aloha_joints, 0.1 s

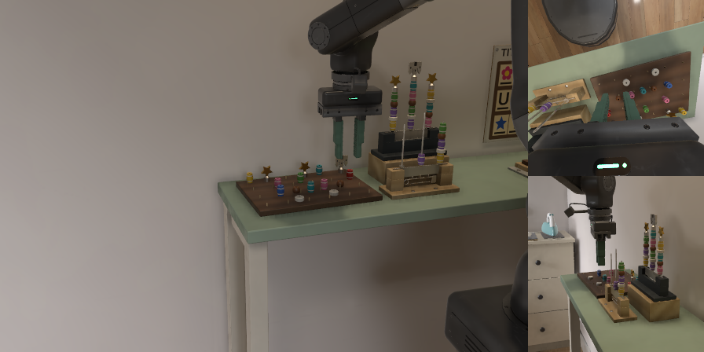R joints -36 25 94 0 61 41, 445 198 938, 0 -1 -100, 8 100 -1, 25. Torso joints 387. Camera -578 574 1262, 93 -19 -33, -21 -98 -1
[-0.627, 0.435, 1.637, -0.004, 1.073, 0.711, 0.23, 0.387]

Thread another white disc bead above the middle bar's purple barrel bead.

[-0.663, 0.498, 1.644, 0.004, 1.002, 0.762, 0.23, 0.387]
